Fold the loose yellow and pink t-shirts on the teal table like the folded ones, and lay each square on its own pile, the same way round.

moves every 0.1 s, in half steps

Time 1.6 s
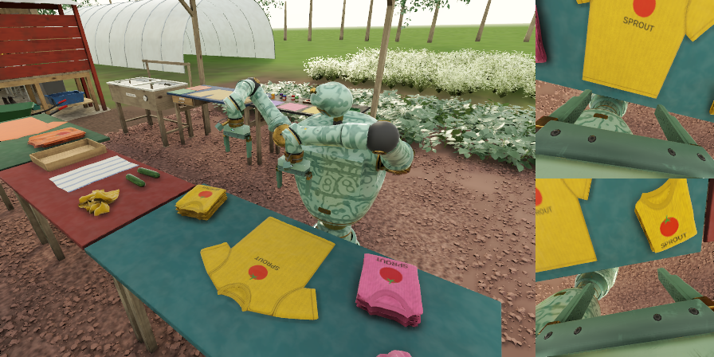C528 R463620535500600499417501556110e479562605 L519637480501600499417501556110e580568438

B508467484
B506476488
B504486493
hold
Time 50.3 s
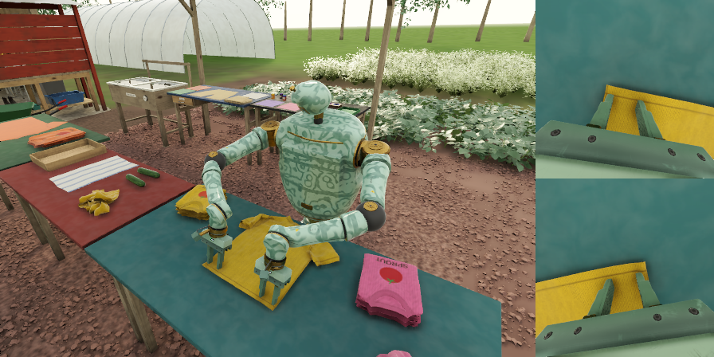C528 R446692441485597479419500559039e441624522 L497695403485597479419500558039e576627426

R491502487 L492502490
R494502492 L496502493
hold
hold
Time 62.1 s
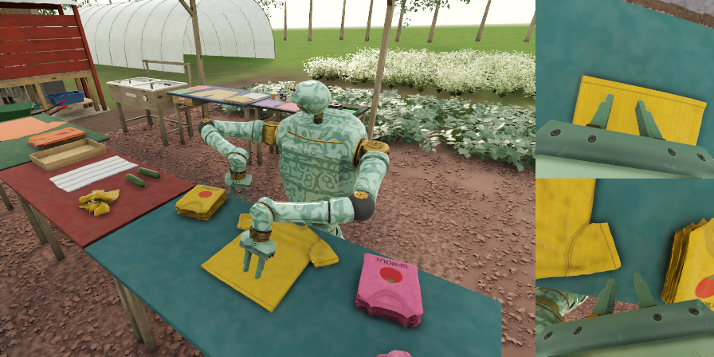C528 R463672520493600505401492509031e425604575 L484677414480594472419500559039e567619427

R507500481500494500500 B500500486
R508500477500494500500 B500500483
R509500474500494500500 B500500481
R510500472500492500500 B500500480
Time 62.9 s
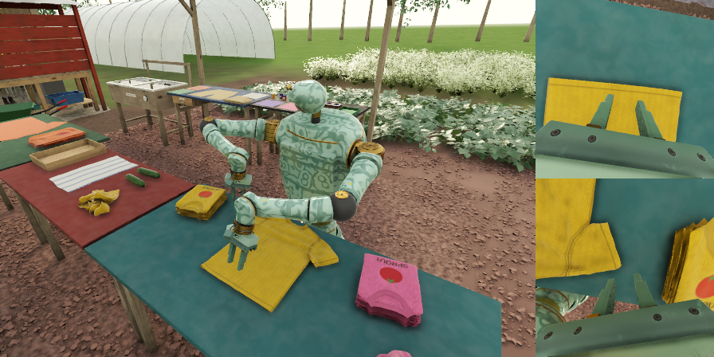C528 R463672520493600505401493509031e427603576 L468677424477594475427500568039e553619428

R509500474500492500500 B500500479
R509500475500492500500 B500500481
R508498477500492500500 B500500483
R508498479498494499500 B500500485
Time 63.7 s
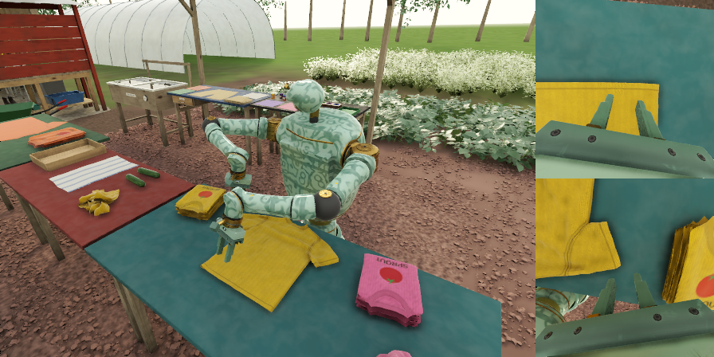C528 R463672521493600505401493510031e430602579 L458677433475594477433500574039e542619429

hold
hold
hold
hold
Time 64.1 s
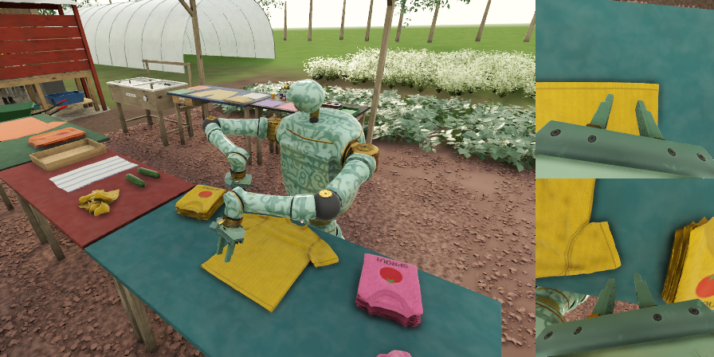C528 R463672521493600505401493510031e430602578 L458677433475594477433500574039e542619429

R503500497 L495500503498496501500
R503500490499498498505 L489500503497492503500
R504502485497498495500 L480500505495488505500
R508504479495498495505 L471502509493484504500
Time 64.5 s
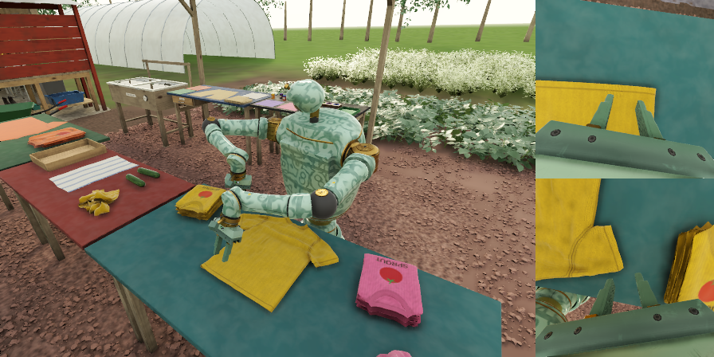C528 R464672518496600504400495509041e430603577 L455678433474592472428501569039e540619431

R509510475493496494500 L461508514492480506500
R507516473493496494500 L454512517492480508500
R505520481495498495500 L452518522494484509500
R505524489 L455520527496490505500
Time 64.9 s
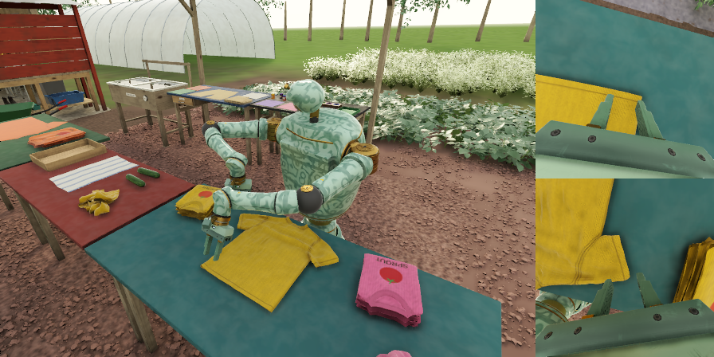C528 R465676513500600500400500507041e430607575 L445681437474590464419500559039e530621440

R503528497 L462520527
R502530501 L469522523498500501500
R502524501 L477520517
R500516500 L484512512
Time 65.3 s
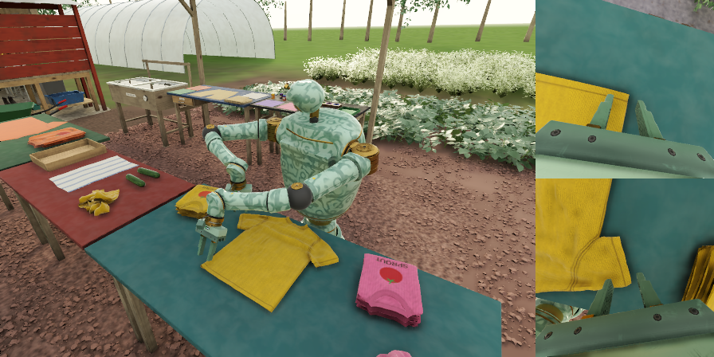C528 R465682513500600500400500507041e430611574 L438685442474589463419501558039e524624450

R500508500 L494506507
hold
hold
L500498500
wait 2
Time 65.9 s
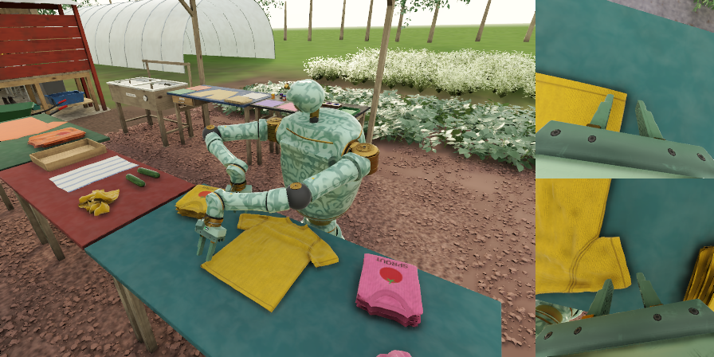C528 R465683513500600500400500507041e430612574 L438686442474589463419500558039e523624451

R502504501 L502504501
R502508501 L500508500
R501510502 L500510500
R501510502 L500510500
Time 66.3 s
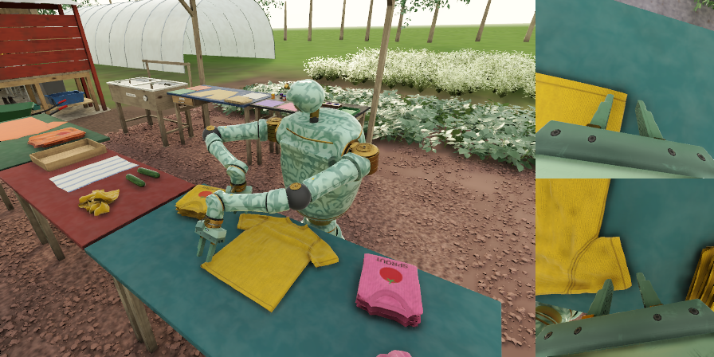C528 R465684513500600500400500507041e430613574 L438688442474589463419500558039e523625452

R502510501 L500510500
R500510500 L500510500502500501500
R500512500 L501510498
R502512501 L501510498
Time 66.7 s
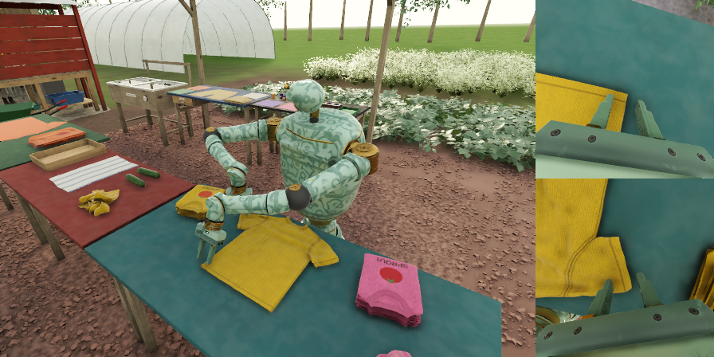C528 R465687513500600500400500507041e430614574 L438690442473589464419500559039e523626453

R502510501 L500510500
R499510502 L500510500
R499508502 L502508499
R500508500 L502506501
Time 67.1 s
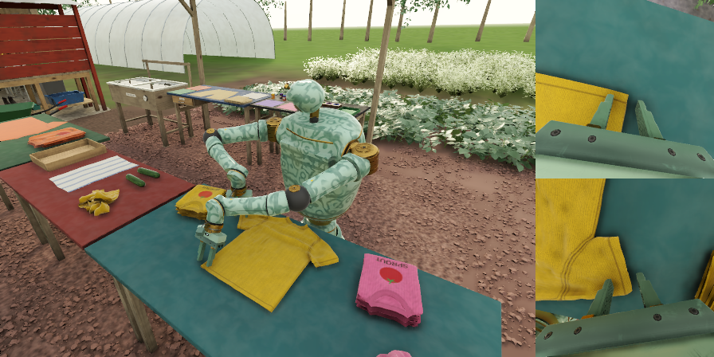C528 R465689513500600500400500507041e430616574 L438692442473589464419500559039e523628453

R502508501 L502506501
R502508501 L500508500
R502506501 L500508500
R502506501 L500508500
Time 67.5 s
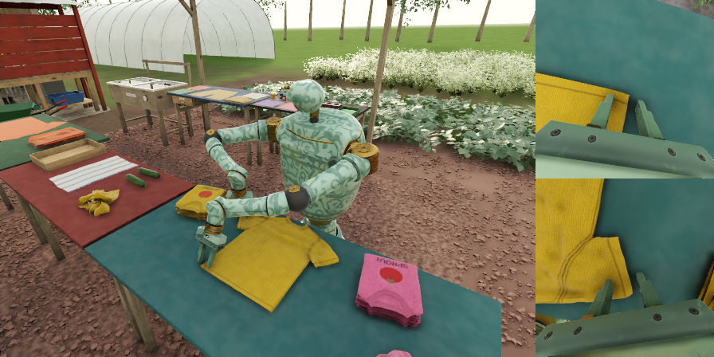C528 R465691513500600500400500507041e430617573 L438694442473589464419500559040e522628454

R500498500 L500498500
hold
L500500500
hold
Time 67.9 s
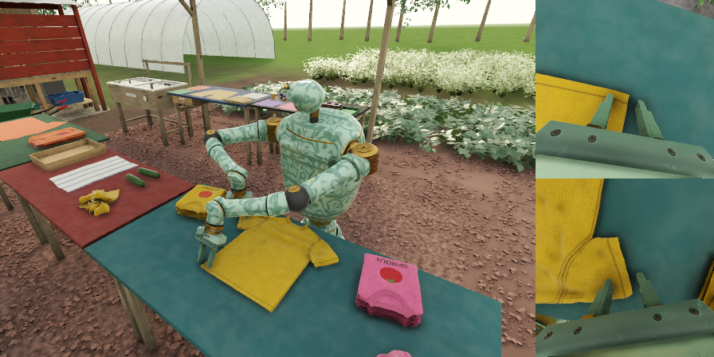C528 R465691513500600500400500507041e430617573 L437694442474589464419500559040e522628454

hold
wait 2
R502502501 L500502500
R502504501
R502504501 L500502500
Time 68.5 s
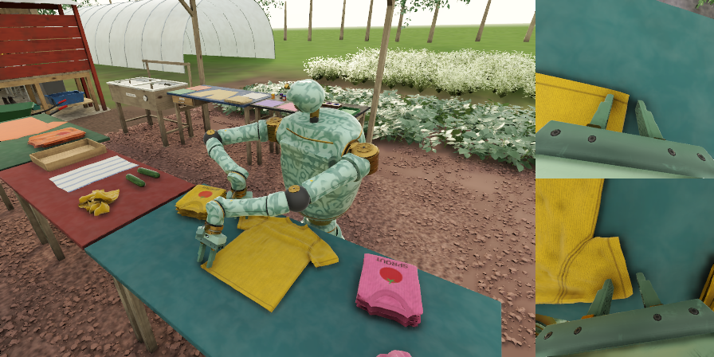C528 R465692513500600500400500507041e430617573 L438694442474589463419500558039e522629454

R500504500 L500504500
R500504500
R500504500 L500504500
R500506500
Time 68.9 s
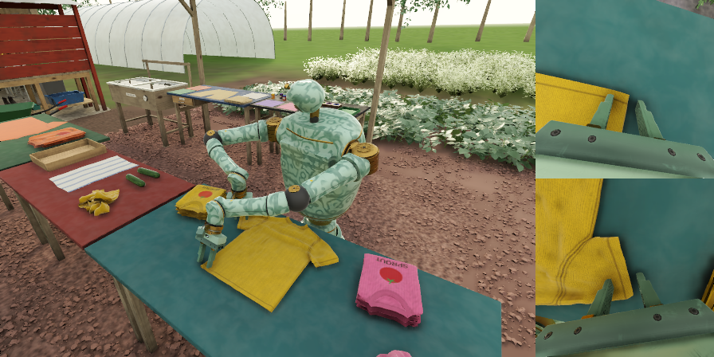C528 R465693513500600500400500507041e430618573 L437694441474589463419500558040e522629455

R500506500501500498495 L501506498500500500495
R502504501 L502504499
R504504501500500500495 L502504499502500501495
R506504500 L503504497
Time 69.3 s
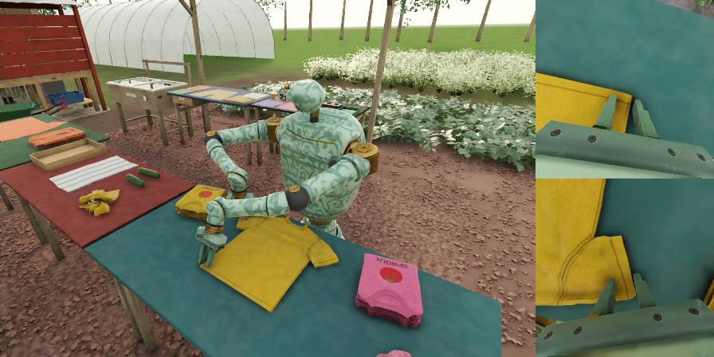C528 R466693513501600500400501507031e430619573 L438694441474589463419500558029e522629454

R506504500500500500495 L505506495499500502495
R506504500 L505506495
R506504502500500500495 L505506495500500500496
R506504502 L505506495
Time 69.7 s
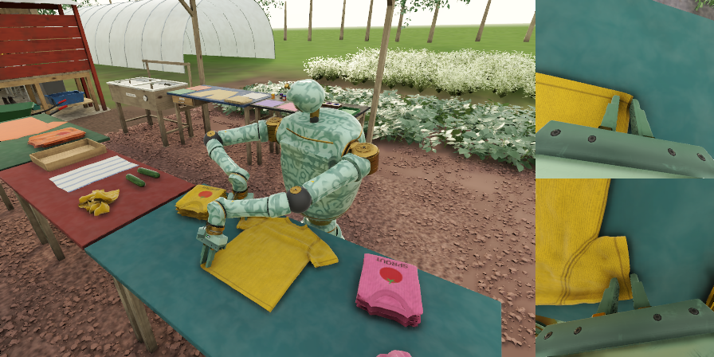C528 R467693513501600500400501507021e430619573 L439694441473589463419500558020e523629453

R506504502502500501495 L505506495502500499495
R506504500 L505506495
R506504500500500500495 L505506495500500500495
R506504500 L508506494
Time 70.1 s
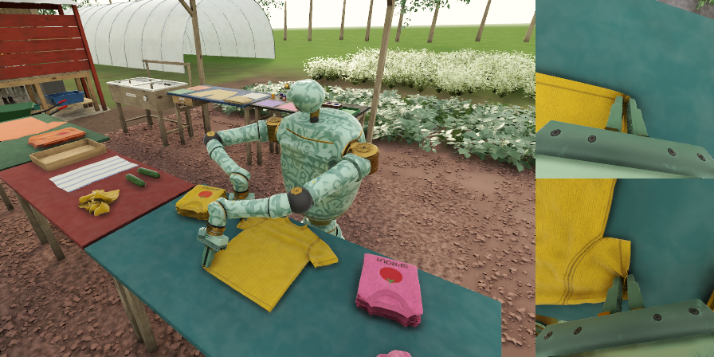C528 R468693513501600500400501507011e430619572 L439694440473589463419500558009e524629451

R506504500500500500497 L506506493500500500497
R508504500 L506506493
R506504502500500500495 L505504495501500498495
R506504502 L507506496
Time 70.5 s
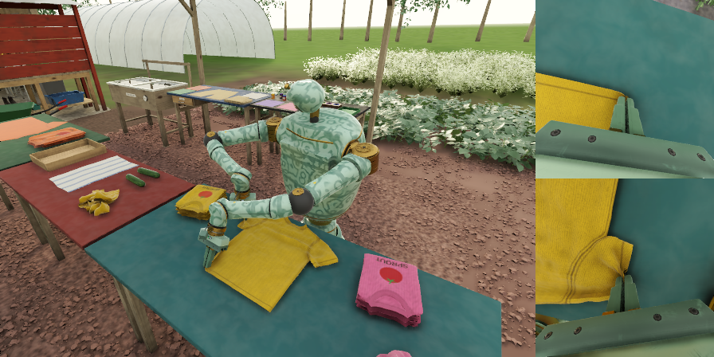C528 R469693513501600499400501507003e430619571 L440694439473589463419500559002e525629450

R506504500
L505506497
hold
L503506497
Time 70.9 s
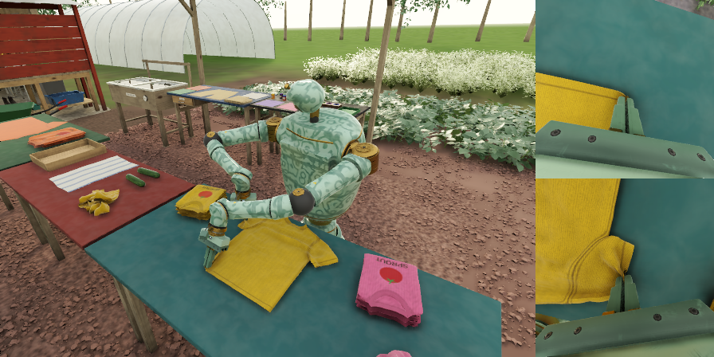C528 R470693513501600499400501507003e431619571 L441694439473589463419500559002e525629449

hold
hold
R504494499504504499500 L503502497502500501500
R507482498506508500500 L505496495501500502500
R508472492507510498500 L505492495501500502500
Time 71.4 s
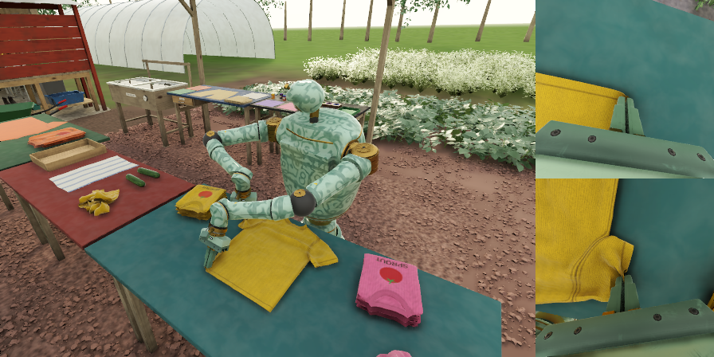C528 R471691512501600502401501511003e431617569 L441693438472589464419498559002e526629448

R512468493507510498500 L505488497503500503500
R512466493509512498500 L505484497503500505500
R515466490509514496500 L507484496503500505500
R518464486509514496500 L507484496503500505500
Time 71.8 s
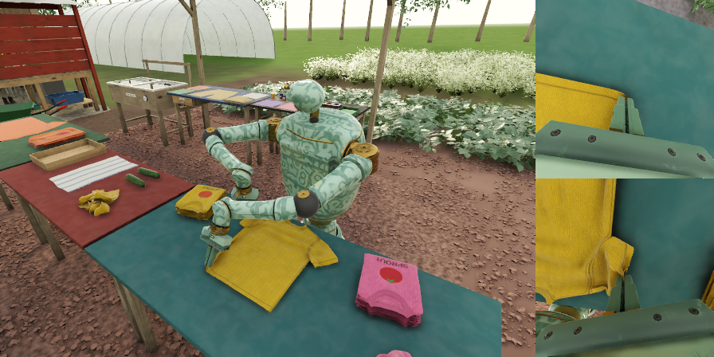C528 R473683510504600508402502520003e431611564 L442691438469589466419494559002e529628444

R518462486511514499500 L508482494503500505500
R523462485511516499500 L510482494505500505500
R526462482511518499500 L512484493505500505500
R529462479511518499500 L513484491505500505500
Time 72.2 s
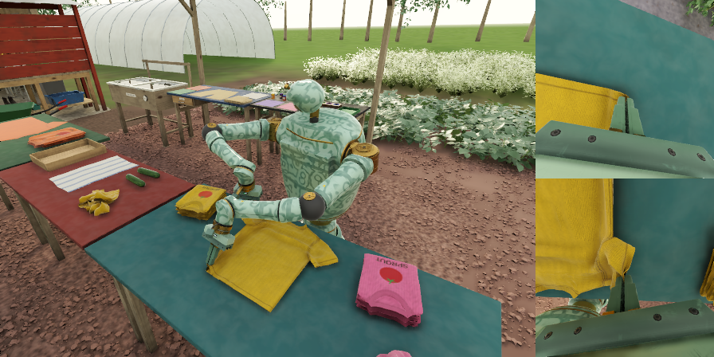C528 R478675506506599516405501532003e434604556 L444687436466589469419490558002e533626439

R531464477511518499500 L513484491505500505500
R535468476510518501500 L515484492505500505500
R538470475510520503500 L515486490504500507500
R541474472510520503500 L515488490504500507500
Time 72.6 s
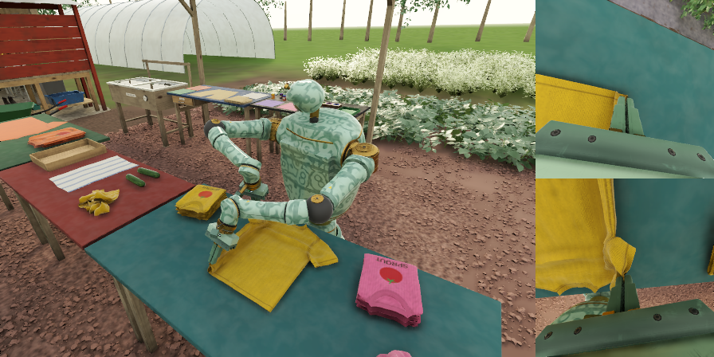C528 R486668501508597523411497545003e439596546 L447684434462588472420484558002e538626434

R541478470508520502500 L517490490505500505500
R543484470507520504500 L518492488505500505500
R544490468505520505500 L518494488506500508500
R546496469504520507500 L518496488506500508500
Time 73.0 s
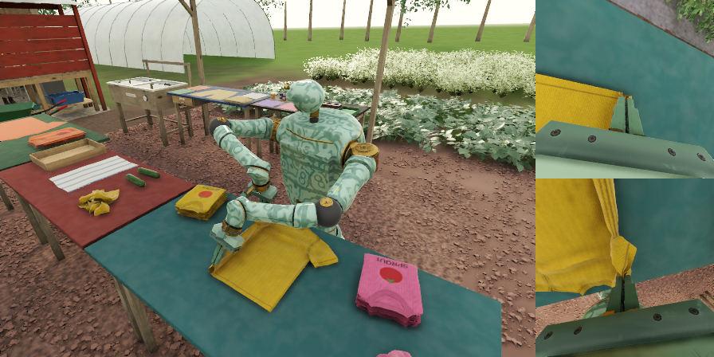C528 R495665494508596526419491558003e447591535 L451683431457587475421477557002e544626429

R545500471504520507500 L518498488504500507500
R543506470502520507500 L518502488504500507500
R541512470502518509500 L518504488505500505500
R541518472499518510500 L518504488505500505500
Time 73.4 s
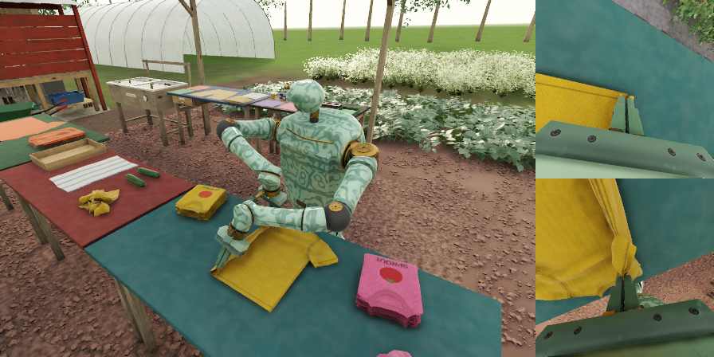C528 R505667487506596528429484568003e457590525 L455683429453586478422472556002e550627426

R538522473499518510500 L515506490504500507500
R535526476497518510500 L513508491504500507500e524504488
R533528478497518510500 L513510491505500505500
R530530481495518509500e532518473 L512510493505500505500
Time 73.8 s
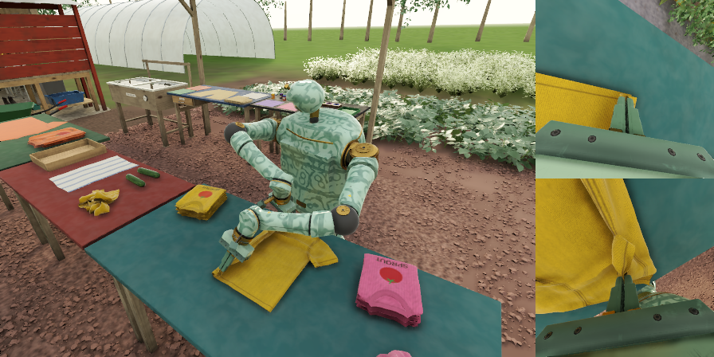C528 R512673482502596526440480578003e466591518 L458685426449584481424467555002e555629423

R528530483495516511500e524524480 L512510493505500505500
R525530484495514511500e522530481 L510512494505500505500
R521532485495514509500e522532481 L508512494503500505500
R518532488495514509500e516532486 L507510496503500505500
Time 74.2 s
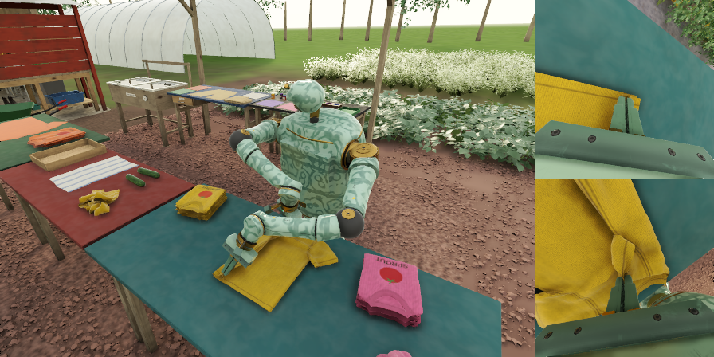C528 R517681478498597523451478584003e471598513 L460688425446583483425462554002e559631422

R515530492494514509500e513528489 L507510498503500505500
R512528493494512507500e513522491 L505510497503500505500
R512526493496510507500e517516490 L503508497503500505500
R510524494496510507500 L505510497
